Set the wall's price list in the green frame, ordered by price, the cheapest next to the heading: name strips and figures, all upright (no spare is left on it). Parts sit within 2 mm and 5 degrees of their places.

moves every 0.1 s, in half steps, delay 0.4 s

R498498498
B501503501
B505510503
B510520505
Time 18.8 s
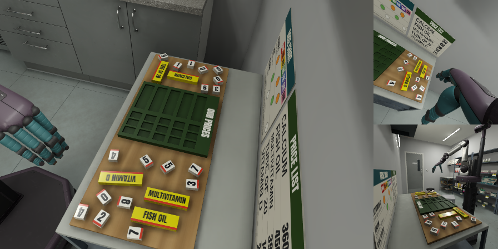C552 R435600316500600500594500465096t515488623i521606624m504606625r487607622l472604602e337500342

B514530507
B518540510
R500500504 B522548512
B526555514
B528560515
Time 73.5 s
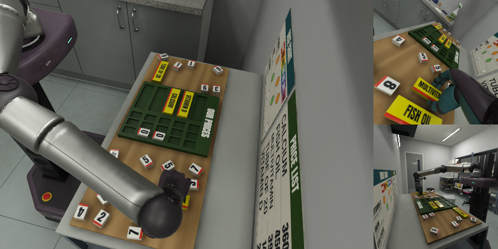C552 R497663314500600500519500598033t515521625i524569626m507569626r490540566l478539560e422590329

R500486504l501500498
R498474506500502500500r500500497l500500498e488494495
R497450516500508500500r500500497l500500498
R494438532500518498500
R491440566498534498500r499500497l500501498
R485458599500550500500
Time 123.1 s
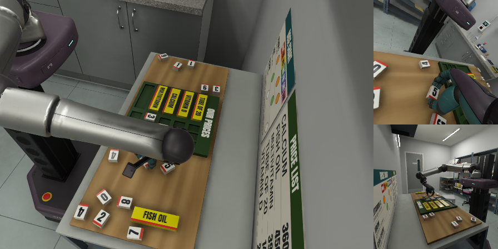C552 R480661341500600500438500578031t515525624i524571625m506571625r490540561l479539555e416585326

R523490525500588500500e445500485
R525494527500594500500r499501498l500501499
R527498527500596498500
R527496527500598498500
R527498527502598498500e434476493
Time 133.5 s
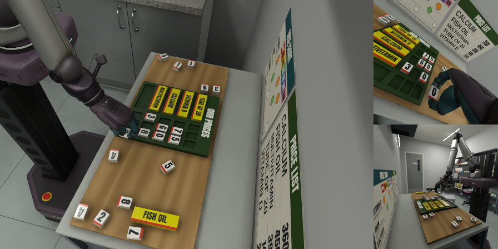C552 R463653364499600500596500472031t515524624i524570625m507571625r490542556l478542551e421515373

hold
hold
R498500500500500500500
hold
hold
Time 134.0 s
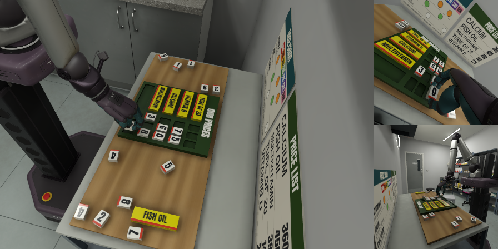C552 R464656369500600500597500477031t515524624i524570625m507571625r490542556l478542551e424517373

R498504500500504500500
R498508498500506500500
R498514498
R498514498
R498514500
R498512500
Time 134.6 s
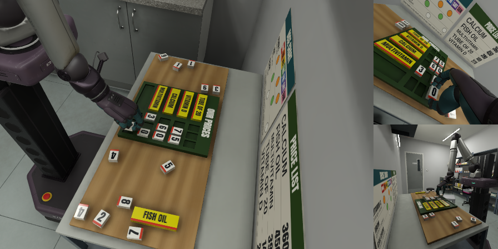C552 R464657369500600500597500476031t515524624i524570625m507571625r490542556l478542551e425518373

R498510500
R498506500
R498504500
hold
hold
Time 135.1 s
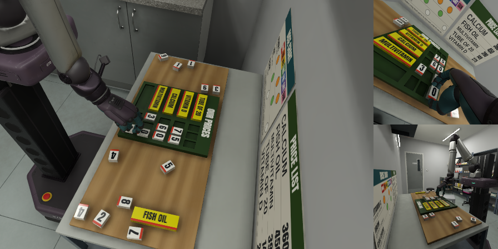C552 R464659369500600500597500475031t515524624i524570625m507571625r490542556l478542551e428520372

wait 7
R498498500t501514497i499492498m499493498
Rt500505499i500497499m500498499
Rt500499500i500501500m500501500
Rt500497500i500503500m500503500
Ri500503500m500503500
hold
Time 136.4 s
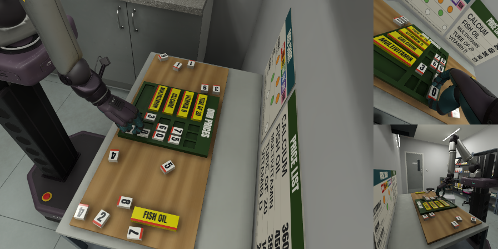C552 R464660369500600500597500475031t515524624i524570625m506570625r490542556l478542551e429521371

hold
Rm500503501
R498500502i500502500
R498496502
R498494500
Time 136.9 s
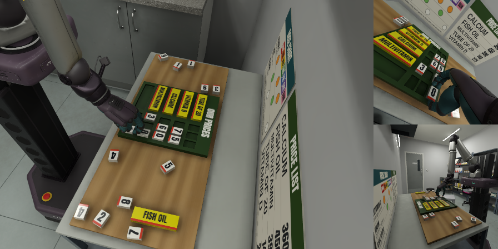C552 R464660369500600500597500475036t515521624i524573625m506572624r490542556l478542551e428521371

R498488500m501503501
R498482500m501502500
R498476500i500499500
R496472498500502500500t500496500i500504500m500503499r500499502l500499501
R493474490500508500500t500495500m499502500l500498503
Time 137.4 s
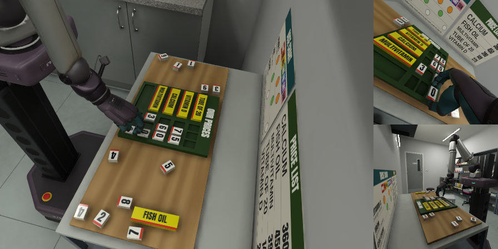C552 R464659369500600500597500475039t515521624i524574625m507574625r490542556l478542551e428520372

R489478473500518500500r500498506l501498506
R481486447500536500500i500501500r500499504l501499503
R470492418500552500500
R461496394500568500500r500500502l500500502
R456498378500578500500l500500502
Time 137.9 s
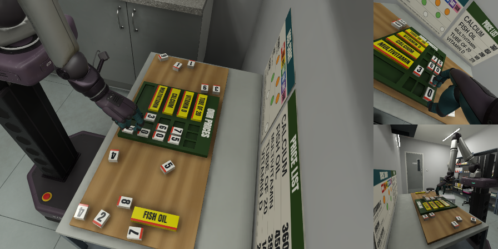C552 R463655368500600500596500473045t515517624i524577625m507577625r490541558l478541553e424517374

R455498370498584500500r500500502
R455498368498586500500r500500502l500500502
R455498368498586500500r500500502
R455498368498586500500r500500502
R455500368498586502500
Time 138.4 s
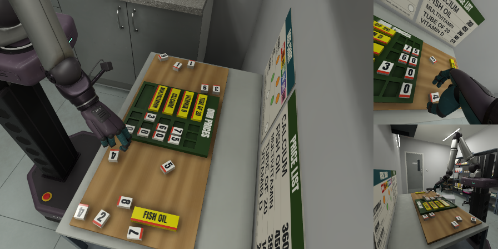C552 R456653347500600501574501432047t515516624i524578625m506578625r490540563l478540557e423516375

R454502372500584502500l501499501
R460504382500578500500
R467508398498566500500
R476514423498550500500
R485518447498534502500
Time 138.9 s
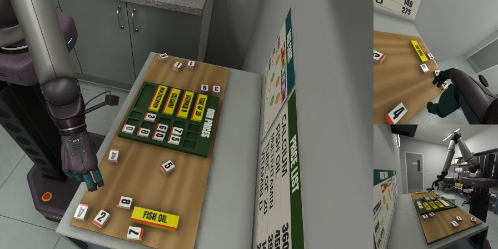C552 R447654320499600501522501402047t515516624i524578625m506578625r490540566l478540559e433520378

R491514472
R495508488498508500500
R498502496498502500500
hold
hold
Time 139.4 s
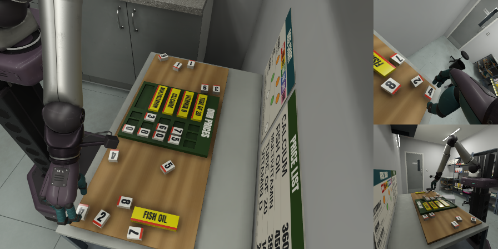C552 R443657304500600501487501401047t515516624i524578625m506578625r490540566l479539560e449533383

hold
R498516500
R498532500
R498538500
R498530502t500506500i500494500m500494500
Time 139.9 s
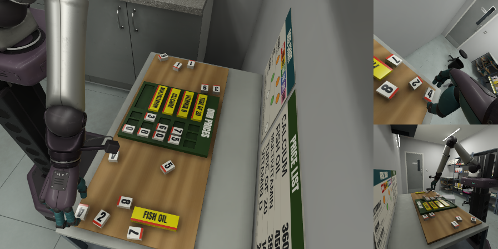C552 R443657303500600500487500401047t515516624i524578625m506578625r490540566l479539560e450534383

Rt500512500i500488500m500488500
R498506502i500488500
Rt501504500i499498500m500498500l500500499
Rt501511498i499497499m500497498r500500498l500500498
Rt502518495i499494498m500494497r500500497l501500497
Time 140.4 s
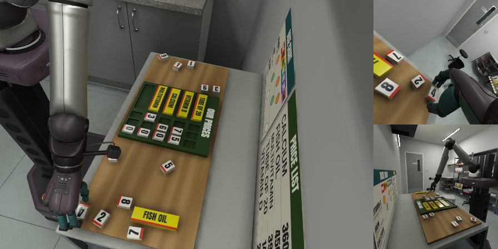C552 R443663303500600500487500401037t515521624i524573625m506572625r490540566l479539560e451537379

Rt502519495i499492498m500492497
R498488500t502520495i499489498m499489497r500500497l501501497
R498474502r500500497
R501452512500490500500l500500498
R506440530500476500500r500500497l500500498
R515446561500452500500
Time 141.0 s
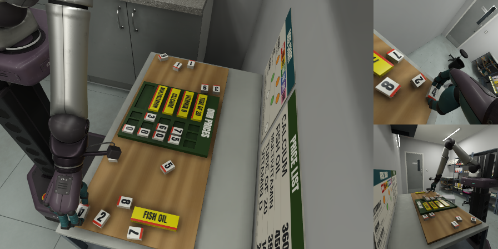C552 R443663303500600500487500401031t515524624i524571625m507570625r490540563l479539557e451537379

R524464589500428500500t501520495r500501497l500501498
R534480614500410500500
R544488628500400498500
R547492639500398498500r500501498l500501498
R547496645500402496500
